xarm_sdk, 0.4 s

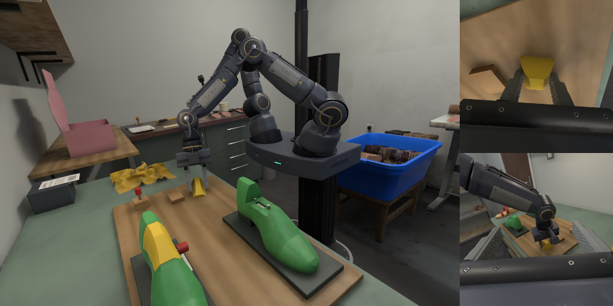R 369 -177 286, 58 81 -7, 81 -58 -10, 110. L 531 46 32, 12 29 -95, -93 37 0, 41. Base. Camera 771 671 356, -49 -81 -31, -84 54 -9
right.set_servo_cartesian([369.4, -176.8, 285.7, -124.4, -82.9, -1.1])
right.set_gripper_position(850)
left.set_servo_cartesian([530.7, 45.8, 31.6, 180.0, 18.5, -111.8])
left.set_gripper_position(317)
base.move(0.0, 0.0, 0.0)

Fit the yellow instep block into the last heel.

right.set_servo_cartesian([369.6, -176.9, 285.5, -124.9, -83.0, -0.6])
left.set_servo_cartesian([530.6, 52.1, 52.0, 179.9, 18.5, -111.6])
left.set_gripper_position(214)
base.move(0.0, -0.1, 0.0)
